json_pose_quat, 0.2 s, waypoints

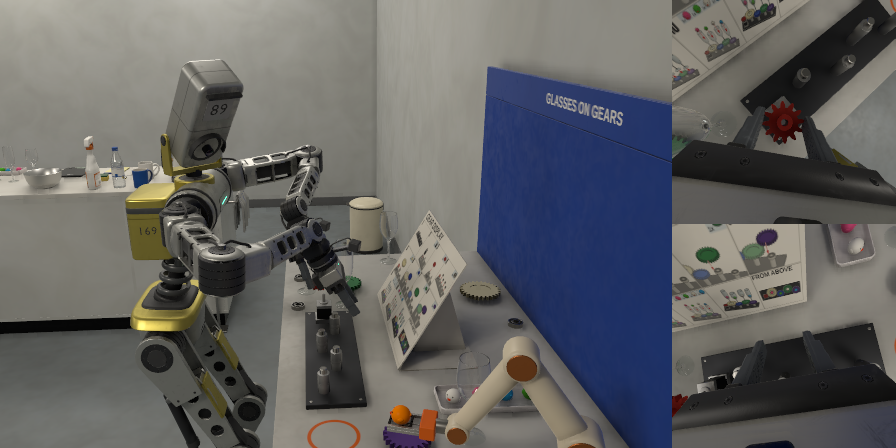R 438 -239 147, 50 1 -87, 3 -100 0, 52. L 357 -34 119, 31 -39 -87, -78 -63 0, 53. Base. Camera 383 -1530 769, 1 95 -31, 100 -2 -2
{"right": {"position": [0.438, -0.239, 0.147], "rotation": [0.003, -0.966, -0.017, -0.259], "gripper": 0.052}, "left": {"position": [0.357, -0.034, 0.119], "rotation": [0.110, 0.872, -0.416, 0.232], "gripper": 0.053}, "base": [0.000, 0.000, 0.000]}

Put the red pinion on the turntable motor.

{"right": {"rotation": [0.002, -0.966, -0.018, -0.260]}, "left": {"position": [0.368, -0.047, 0.112], "rotation": [0.112, 0.870, -0.417, 0.236], "gripper": 0.043}, "base": [0.001, 0.000, 0.000]}
